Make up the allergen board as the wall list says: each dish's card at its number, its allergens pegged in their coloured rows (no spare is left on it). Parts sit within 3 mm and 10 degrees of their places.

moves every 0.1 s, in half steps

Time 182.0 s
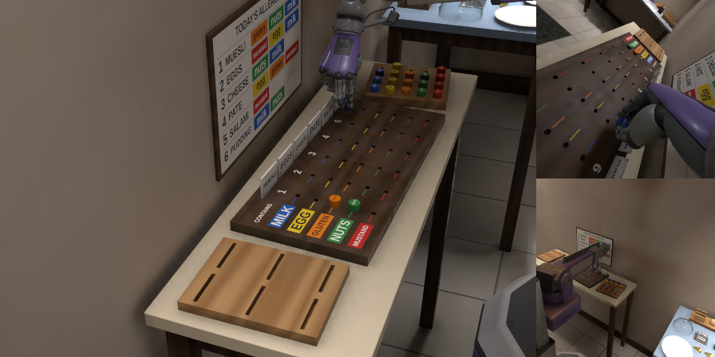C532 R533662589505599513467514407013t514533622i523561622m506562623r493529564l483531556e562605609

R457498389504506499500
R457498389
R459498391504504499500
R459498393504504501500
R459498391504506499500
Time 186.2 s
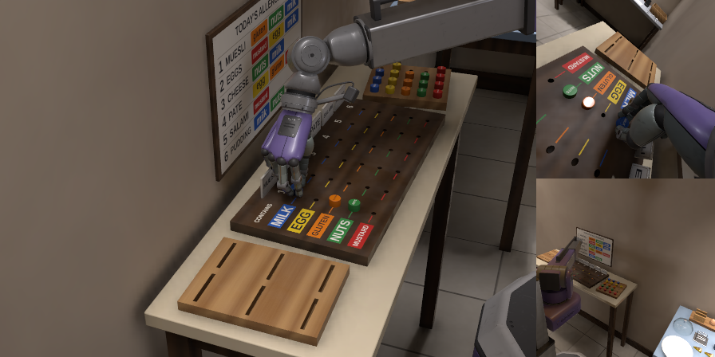C532 R506669520507599509457511410013t514533622i523561622m506562623r493529564l483531556e536613550

R504508509482500509500
R505506505
hold
hold
hold
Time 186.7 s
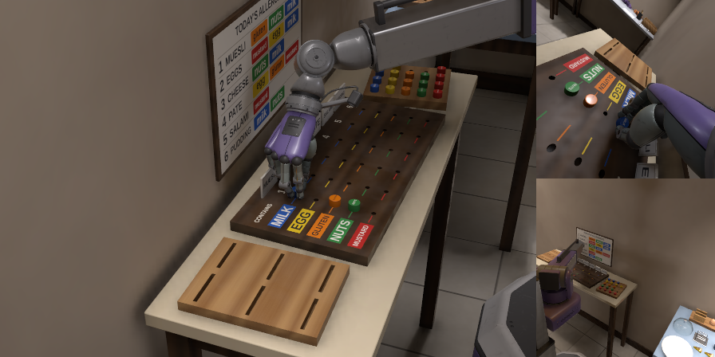C532 R507671521502600498457499410013t515533622i523561622m506562623r493529564l483531556e538617555

R502496501t501509497i500497499m500494497
Rt500503499i500499500m500498499r500500499
Rt500499500i500501500m500501500r500500501
R500496502r499500500
Rt500499500i500501500r500500499
R502496501t500499500m500501500r500500499
R502492501t500497500i500503500m500503500
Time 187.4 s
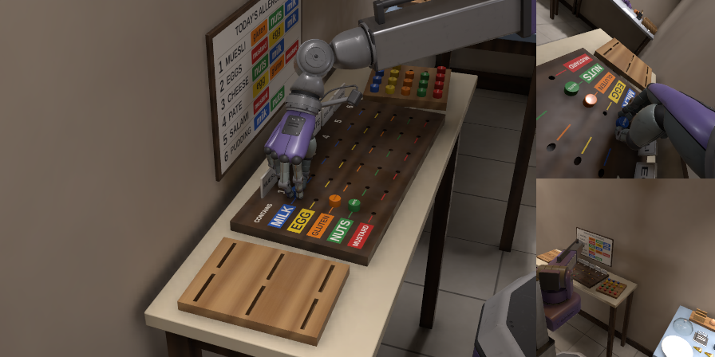C532 R507671521502600499457500410018t515531622i524563623m506565623r493528565l484531556e538617555

R502486501t500493500i500507500m500507500r500500503l500499503
R503474503t500491500i500511500m500509500r499500503l499500505
R509464510t500492500i500509500r499502508l499501510
R521464528498498500500r499501506
R537472549498496500500l500500503
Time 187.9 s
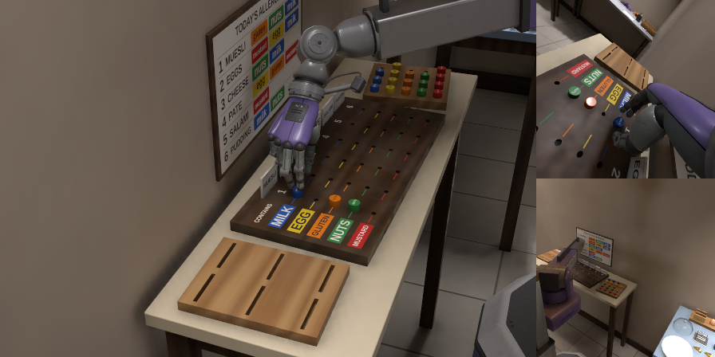C532 R509665525502600498458499409037t514521622i524574623m506574623r492530573l482531565e540612556

R551482574500492500500r500501503l500500505
R561490588502490501500r500501503
R567496599502490501500
R569498598500490500500r499501502l500501502
R569498598500490498500l500501502
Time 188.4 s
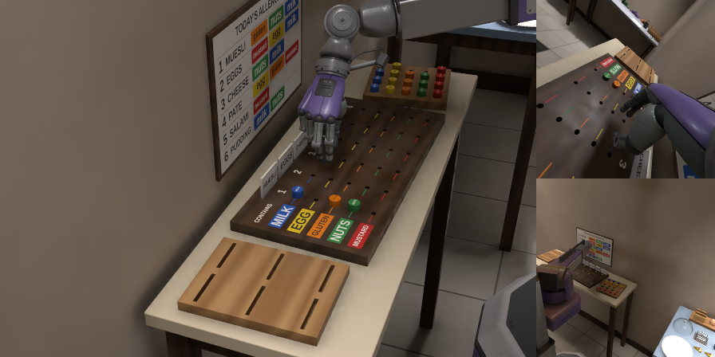C532 R523663546501600498465499406038t514521622i524574623m506574623r491531577l482531569e553610574

R569498598500490500500
R570500600502490500500
R570500600502490500500
R570500600501490498500
R570498600502490500500
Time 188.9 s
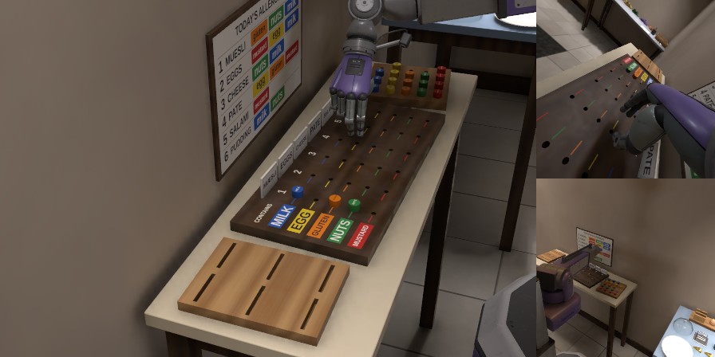C532 R539663569501600499472499404038t514521622i524574623m506574623r491531578l481532570e566610594

R570498600502490500500
R570498600502490500500
R570498600502490500500
R570498602502490500500
R570498600502490500500
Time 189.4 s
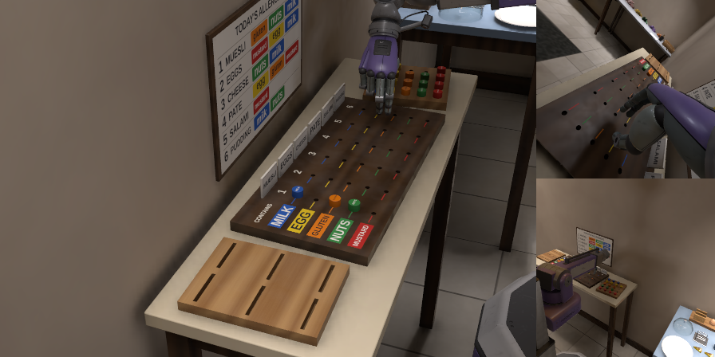C532 R556663592500600499480499402038t514521622i524574623m506574623r491531578l481532570e580609613

R570500600501488498500
R567500599501488498500
R568500601501490498500
R568498601502490500500
R570498600500490500500
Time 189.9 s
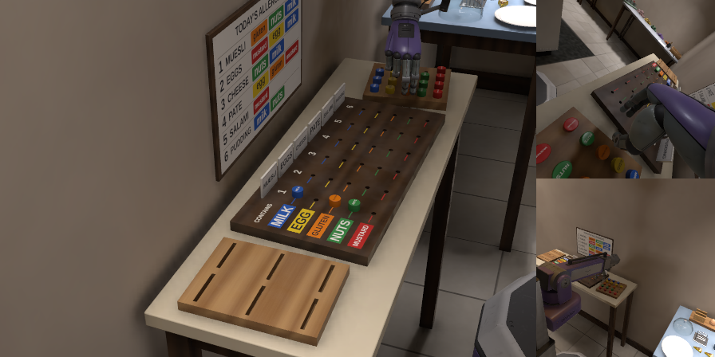C532 R572663616500600499488499401038t514521622i524574623m506574623r491531578l481532570e592609632

R570500600502490500500
R570500600502490500500
R567500599502490500500
R567500599501490498500
R565500597501490498500
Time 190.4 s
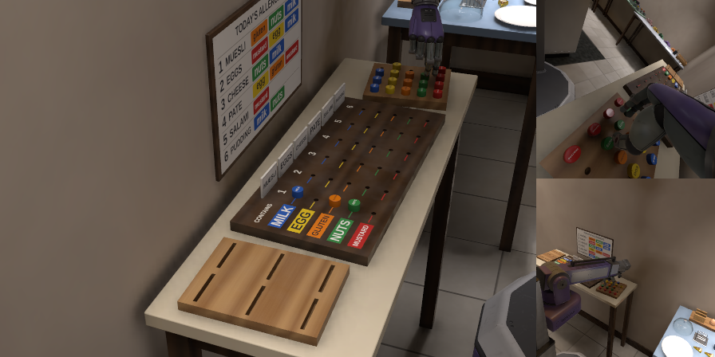C532 R588663639500600500496500400038t514521622i524574623m506574623r491531578l481532570e604609651

R561502590501490498500
R551506574502492500500
R538512557502494500500
R525516535
R513514519
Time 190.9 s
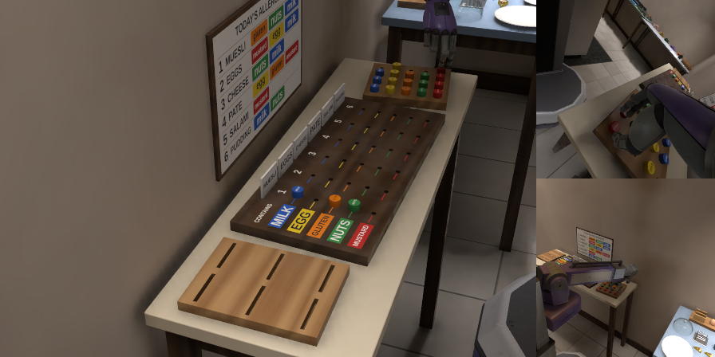C532 R597666653499600500501500400038t514521622i524574623m506574623r491531578l481532570e611610664

R504508507
R501504504
hold
hold
R502498500
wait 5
R500500500
hold
R500500498
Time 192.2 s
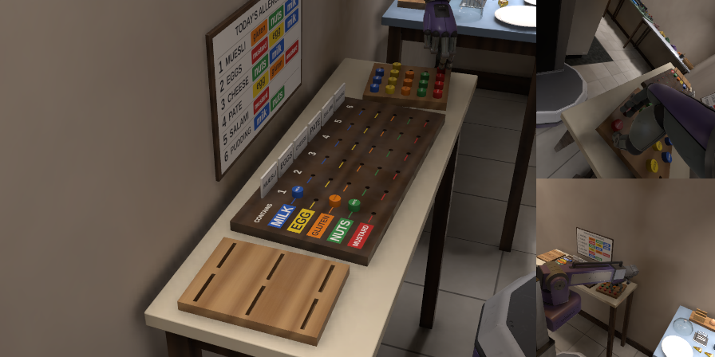C532 R597667654500600500501500400038t514521622i524574623m506574623r491531578l481532570e611611665

hold
hold
hold
R500504500500498500500t501504500i500494500m500495500
R500510500t501506500i500492500m500494500
R500518498i500492500m500494500
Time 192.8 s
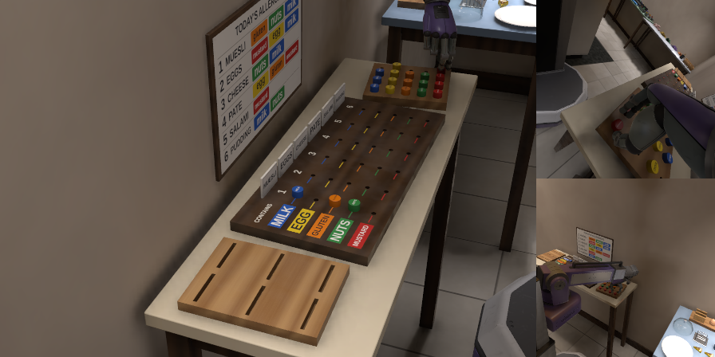C532 R597668654500600500502500400031t515524622i524570623m506570623r491531578l481532570e611612664

R500522498t500505500i500492500m500494500
R500520500t500504500i500492499m500494500
R500512500t500505500i500493499m500494500
Rt500505500i500494499m500494500
R502500500t500505500i500501500m500494500
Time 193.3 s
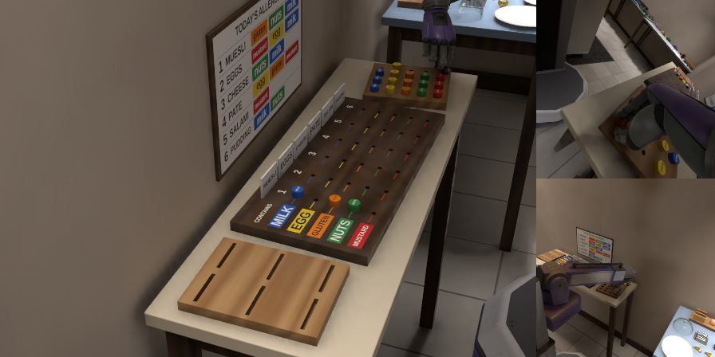C532 R597671653500600500502500400016t515530622i524560622m506562623r491531578l481532570e611615664

Rt500500499i500501500m500494499
Rt500505498i499497499m500498498
Rt501511496i499494498m500495497r500499497l501500498
Rt501512496r501499496l502499496
Rt501511497i499495499
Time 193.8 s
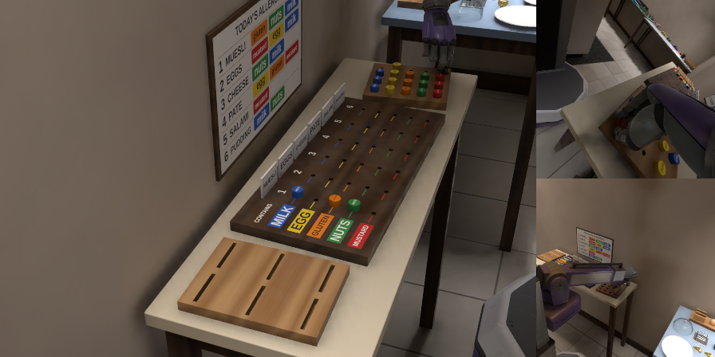C532 R597671653500600500502500400014t515531622i524559622m506560623r491531576l482531568e611615664

Rr500499496l502500496
Rr500499496l502500496
Rr500499496
Rr500499496l501499496
Rr500499496l500499496
